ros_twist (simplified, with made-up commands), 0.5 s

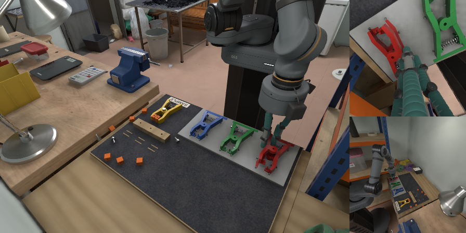R 418 207 55, 0 0 -100, 23 -97 0, 16. Base. Camera 902 261 529, -59 -48 -65, -59 81 -7

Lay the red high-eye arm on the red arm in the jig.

twist: {linear: {x: 0.001, y: -0.003, z: -0.014}, angular: {x: 0.00, y: 0.00, z: -0.04}}
gripper: {position: 0.009}
cmd_vel: {linear: {x: 0.000, y: 0.000}, angular: {z: 0.000}}
